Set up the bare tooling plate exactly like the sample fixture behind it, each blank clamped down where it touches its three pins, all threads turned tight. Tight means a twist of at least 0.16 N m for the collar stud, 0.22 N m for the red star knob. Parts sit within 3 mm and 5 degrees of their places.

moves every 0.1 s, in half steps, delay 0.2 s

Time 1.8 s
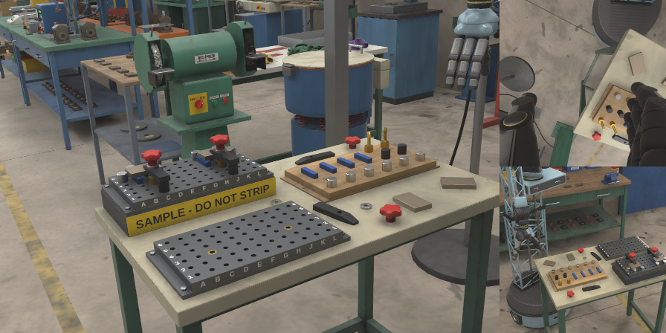C521 R644587627500600500438500421152t500408676i530590678m500590678r470590678e660410589

hold
Ri500503499r500503499
Ri500513494r500513494
Ri500520490r500520490
Ri500528482r500528482
Ri500522485r500522485
Ri500515489r500515489
Ri500508494r500508494
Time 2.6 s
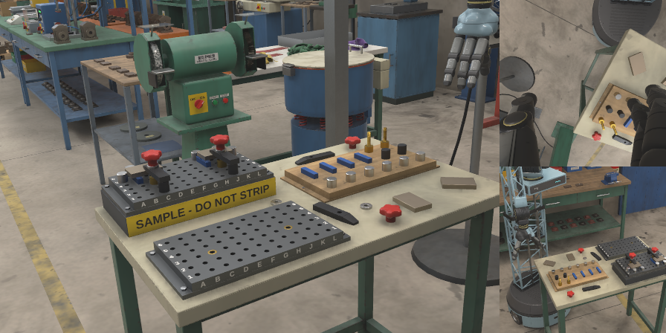C521 R644587627500600500438500421152t500407676i530613666m500590678r470613666e660410589

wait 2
R498498500t500504500m500497500
R494494501500502500500t500507500m500493500
R488494500500504500500t500510500m500490500
R484496502500506500500t500511500m500489500
R480498501500508500500t500510499m500490499
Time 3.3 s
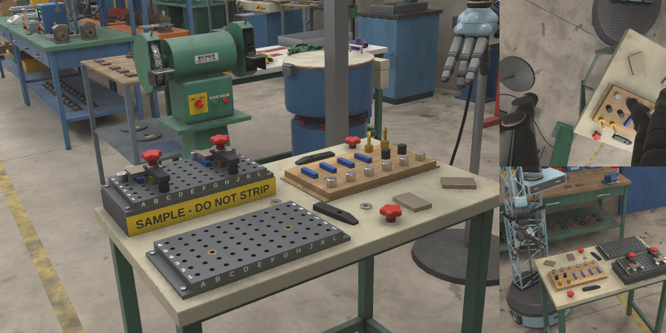C521 R643586627500600500438500422152t500411676i530624658m500587679r470624658e660410588

R475500503500510500500t500508499m500489499
R475500503500510500500t500507499m500489499
R474502501500510500500t500506500m500489500
R474502501500510500500t500507500m500489500
R473502503500510500500t500507500m500489500
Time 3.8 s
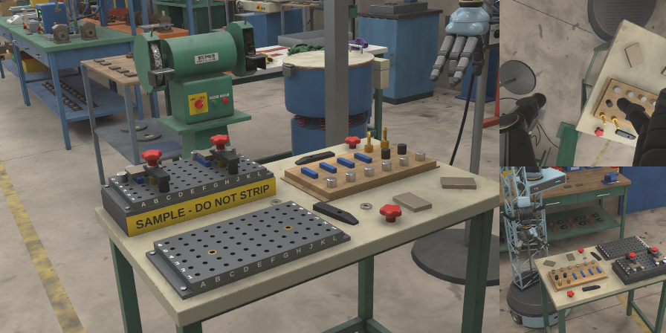C521 R638586628500600500432500427122t500425676i530624658m500569678r470624658e656410588

R473502503500510500500t500508500m500489500
R475504503500510500500t500509500m500488500
R475504503500510500500t500509500m500488500
R473502503500510500500t500509500m500488500
R473504503500510500500t500509500m500488500
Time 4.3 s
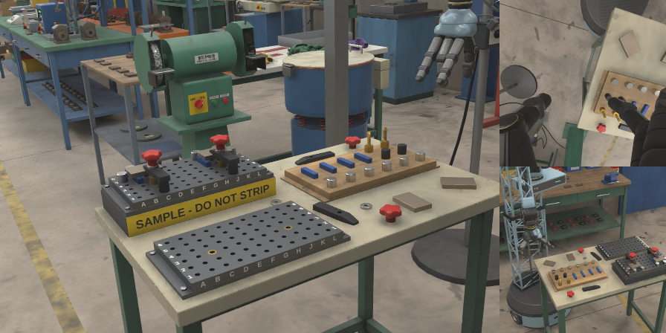C521 R631587628500600500425500434096t500434676i530624658m500553678r470624658e650411588

R474504501500510500500t500509500m500488500
R474506501500510500500t500509500m500488500
R473506503500510500500t500509500m500488500
R473506503500510500500t500510500m500495500
R473504503502510500500t500512500m500496500
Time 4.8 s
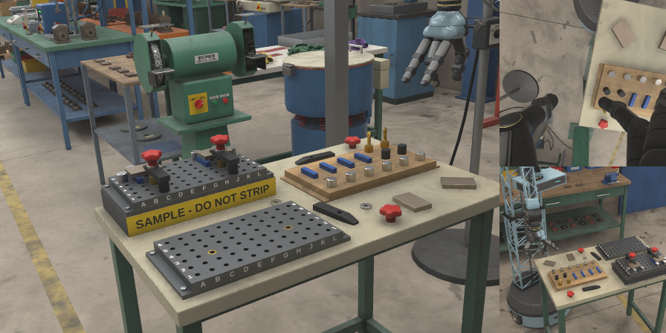C521 R624588629500600500419500441067t500446676i530624658m500536678r470624658e644412588

R473504503502510500500t500512500m500498500
R473506503500510500500t500512500
R473506503500510500500t500512500
R473506503500508500500t500504499m500494499
R473506503500510500500t500513496i500498502m500478493r500498502
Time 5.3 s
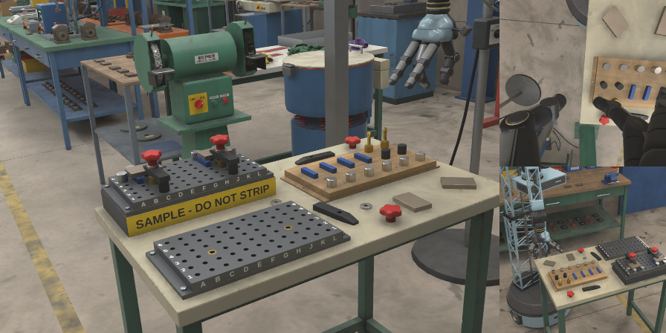C521 R617589629500600500414500449044t500461676i530624658m500528678r470624658e638414588

R473506503500510500500t500502500i500501499m500500501r500501499
R473508503500510500500t500504500i500501499m500499500r500501499
R476508501500510500500t500499502i500502498m500512504r500502498
R476508501500510500500t500500501i500502498r500502498
R473506503500510500500
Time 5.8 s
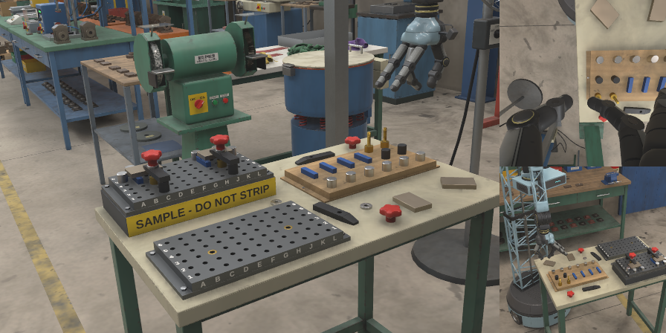C521 R611591630500600500410500456024t500471675i530623659m500518676r470623659e632416588

R473506503500510500500i500503497r500503497
R473508503500510500500m500501500
R473508503502510500500
R473508503502510500500
R474508501500510500500
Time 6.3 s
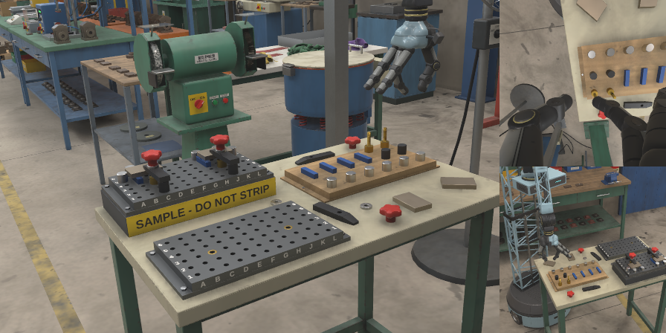C521 R604593631500600499406500465033t500470676i530622659m500527678r470622659e626419588

R474510501500510500500
R473510503500510500500
R473508503500510500500
R473508503500510500500
R473510503500510500500
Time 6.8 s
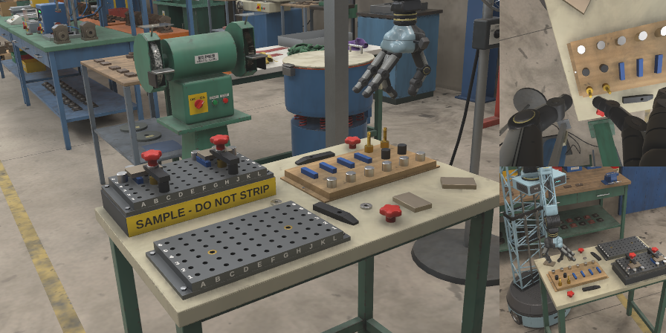C521 R597595631500600500403500474034t500470676i530622659m500527678r470622659e620422587

R473510503500510500500
R473510503500510500500
R475510503502510500500
R473512503502510502500
R474512501500510502500
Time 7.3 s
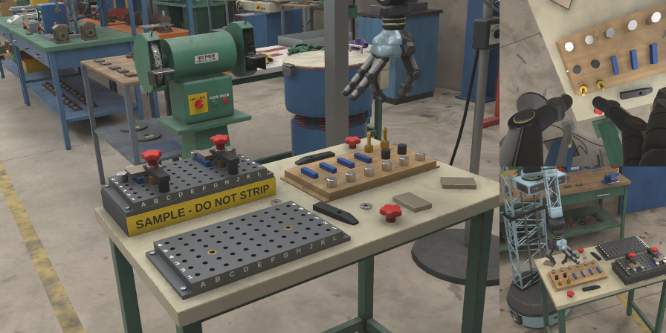C521 R590598632501600500401500483034t500470676i530622659m500527678r470622659e614425587

R476512501500510500500
R475510503500510500500e469516492
R473512503500508500500e473514492
R482510502500506500500
hold
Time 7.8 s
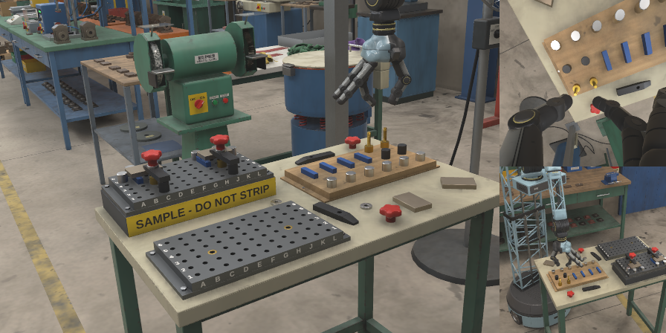C521 R583601633500600500400500493034t500470676i530622659m500527678r470622659e608429586

hold
hold
R498500500
R492504501500504500500
R488508500500506500500
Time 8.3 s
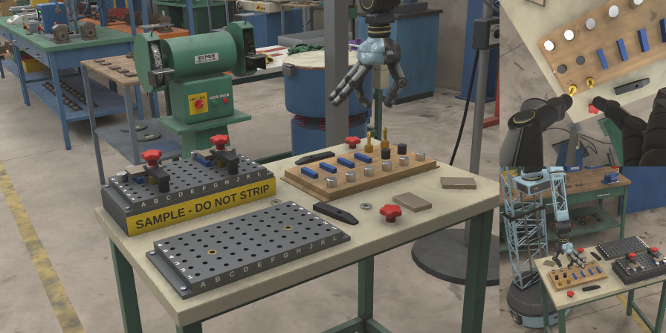C521 R581602633500600500400500495034t500470676i530622659m500527678r470622659e606431586

R486510500500506500500
R488510500
R492508501500502500500
R494506499
R496504499
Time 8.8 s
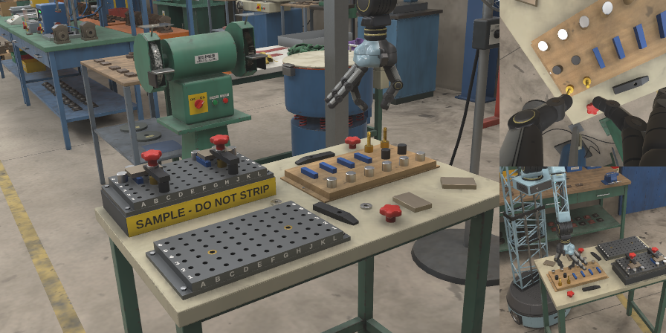C521 R578604633500600500400500499034t500470676i530622659m500527678r470622659e604433586

hold
hold
hold
R496526499
R490550497
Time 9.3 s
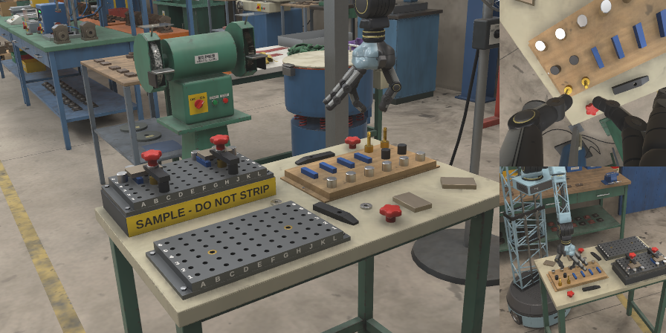C521 R577605633500600500400500499034t500470676i530622659m500527678r470622659e603434586

R488560496500502500500
R490546499
R496528498
R498514498
hold
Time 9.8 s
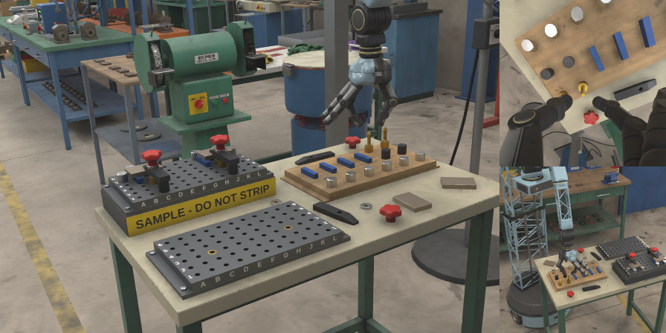C521 R575616633500600499400500500034t500470676i530622659m500527678r470622659e600443588

hold
hold
hold
hold
R500518502
R502534502
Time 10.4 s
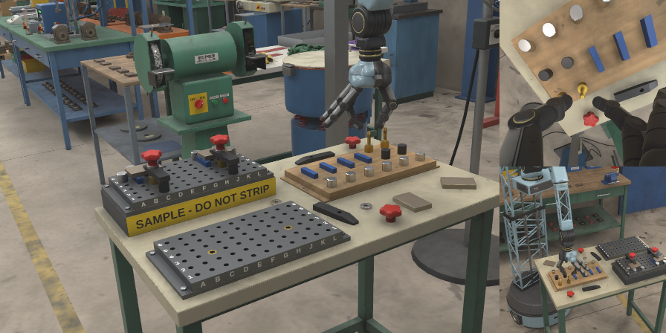C521 R575617633500600500400500500034t500470676i530622659m500527678r470622659e600444589

R502546500
R500544500
R500544498
R500542498
R500536500
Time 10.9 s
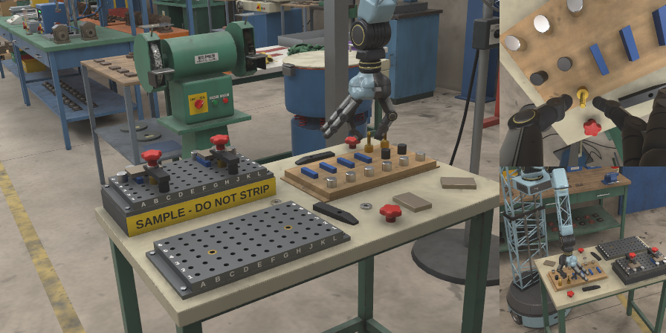C521 R575627633500600500400500500034t500470676i530622659m500527678r470622659e599451591

R500528500
R500514500
hold
hold
hold
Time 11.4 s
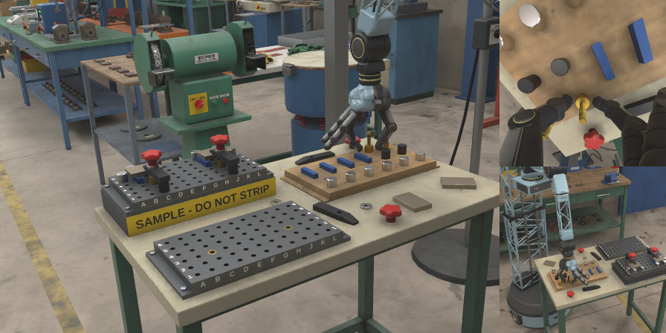C521 R575634633500600500400500500034t500470676i530622659m500527678r470622659e598459593

Rt500504500i500502498m500496500r500502498
Rt500505500m500494500
Rt500505500
Rt500505500i500503497m500495500r500503497
Rt500503499i500503497m500495498r500503497
Rt500507498i500500499m500489496r500500499
R500492500t500510496i500496503m500483493r500496503
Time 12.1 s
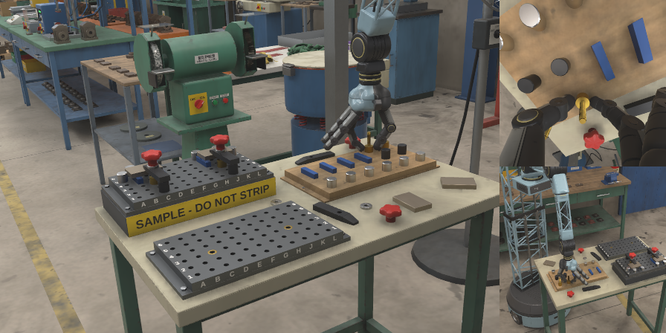C521 R575634633500600500400500500023t500476676i530621660m500522678r470621660e598459593

R500480500t500511496i500493505r500493505
R500470500t500511496i500494505m500484494r500494505
R500468500i500496503r500496503
R493464489500490500500i500499501r500499501
R482460467500474500500i500498501r500498501
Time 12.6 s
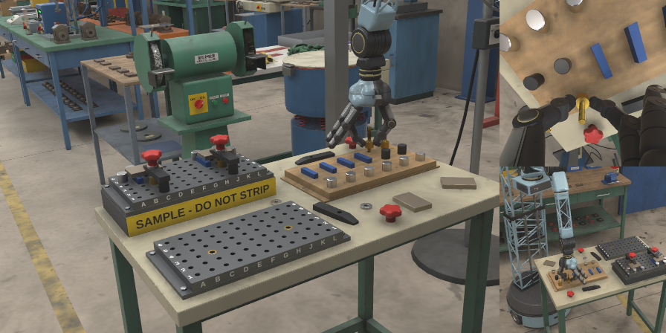C521 R575630633500600500400500500019t500477675i530610669m500520677r470610669e598456592

R466458437500452500500
R449464411500432498500
R441472394500420498500
R436480387500416500500
R438486387500414500500
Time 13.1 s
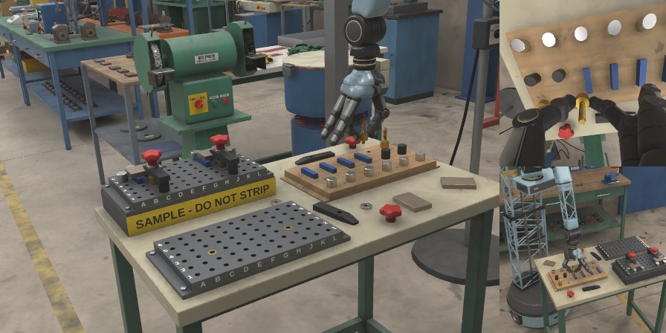C521 R567620618500600500408500462019t500477675i530604673m500520677r470604673e596445586

R438488387500414500500e449480445
R436490387498414498500
R436492387498414498500
R438494389500414500500
R438496387500416500500
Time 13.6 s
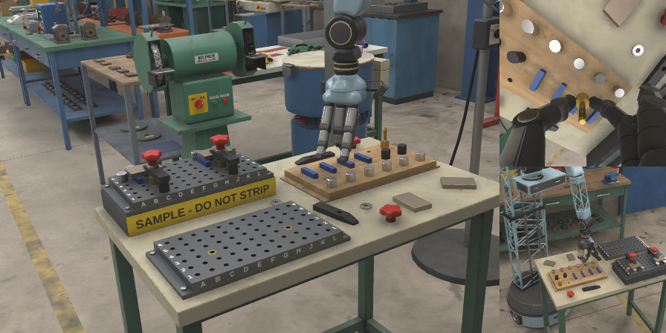C521 R551617589500600500462500408019t500477675i530603673m500520677r470603673e584438573

R438500387500416500500
R436506387498416500500
R438510387498414500500
R438512387500414500500
R438514387500414502500e454518438
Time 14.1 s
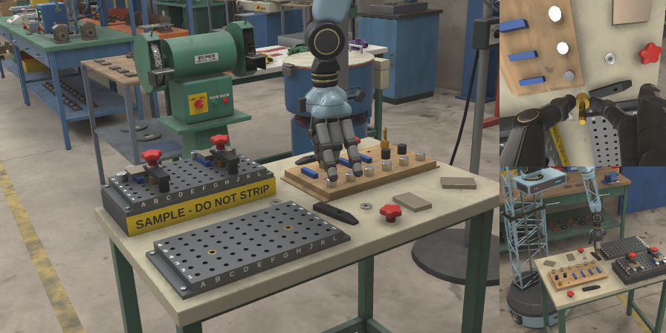C521 R535617560500600500538500408019t500477675i530603673m500520677r470603673e571438558

R438514387500416502500e457524444
R438516389500416500500e462530453
R439518391500418500500
R448520405500428502500
R460518430500448502500
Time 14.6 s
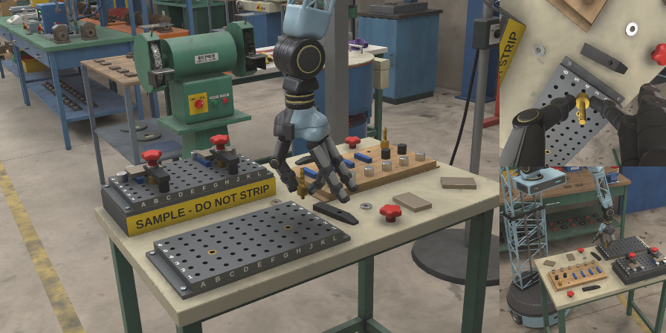C521 R520621533500600500589500454019t500477675i530603673m500520677r470603673e560443544

R479514457498468500500
R490508483498486502500
R497504494500496502500
R500500498
R500498498500500500500
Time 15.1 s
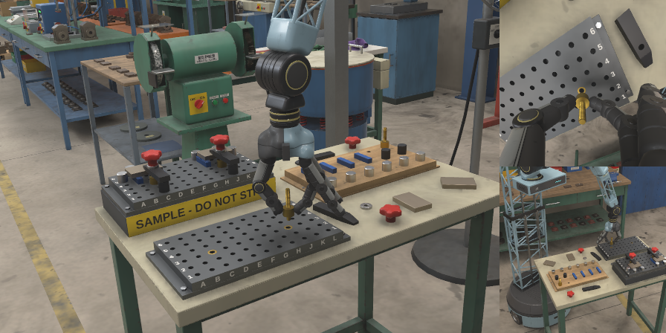C521 R511625517500600500600500496019t500477675i530603673m500520677r470603673e555451539

hold
hold
R500506502
R499514504
R499520508498500498500
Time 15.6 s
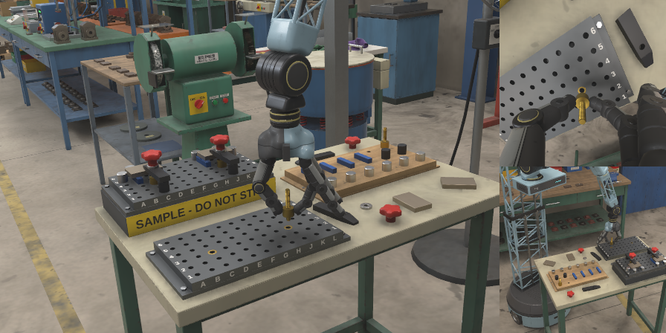C521 R511625517500600500600500496019t500477675i530603673m500520677r470603673e555451539

R499518506
R499518504
R500518500
R500512500
hold
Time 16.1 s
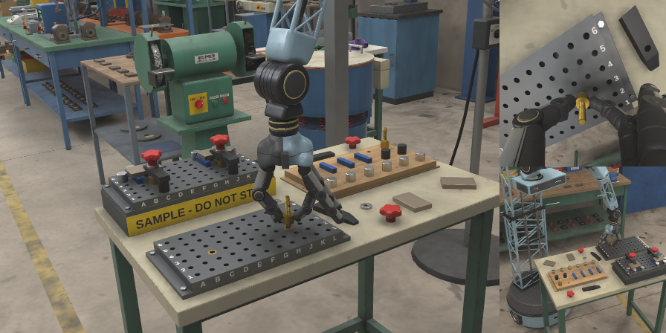C521 R511630518501600499600499496019t500477675i530603673m500520677r470603673e554456541

hold
R502500500500544500500
R500500500500588500500
R500500500502610500500
R500500500502612498500
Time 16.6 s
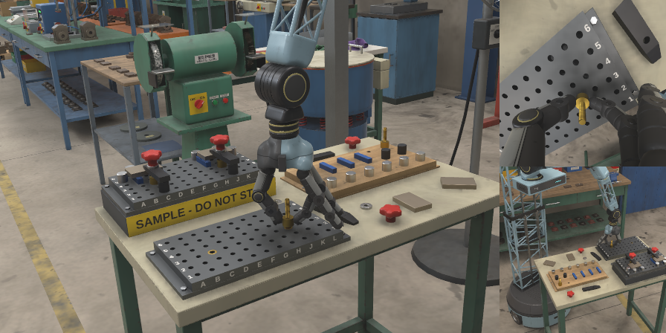C521 R511631518501600499597499476019t500477675i530603673m500519677r470603673e553456539

R500500500500612498500
R500500502500610500500
R500500502502610500500e485496446
R500500500502610498500
R500500500500610498500
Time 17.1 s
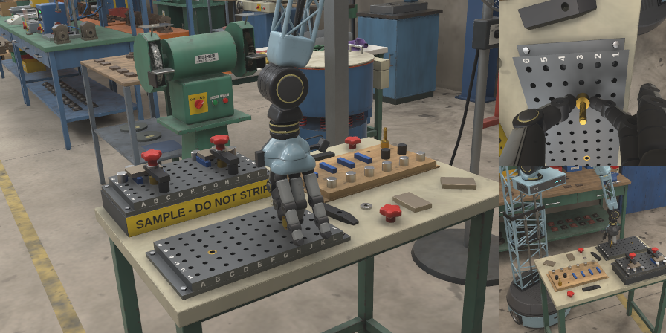C521 R511631518500600499531499405019t500478675i530603673m500520677r470603673e549453527

R500500502500610500500
R500500502502610500500
R500500500502610500500
R500500500500610500500e492500455
R500500502500610500500
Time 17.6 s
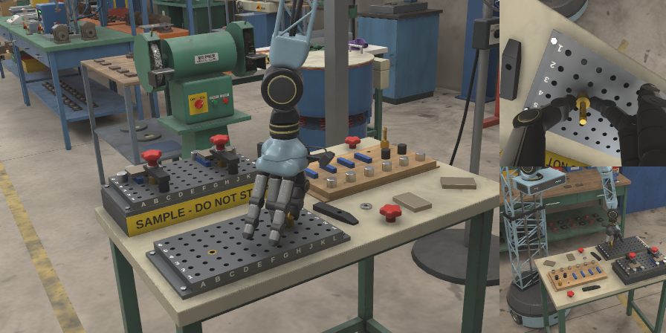C521 R511631518500600500436500423019t500478675i530603673m500520677r470603673e547452515

R500500502500610498500
R500500502500610498500
R500500502500608500500
R500500500502608500500
R500500500502610500500
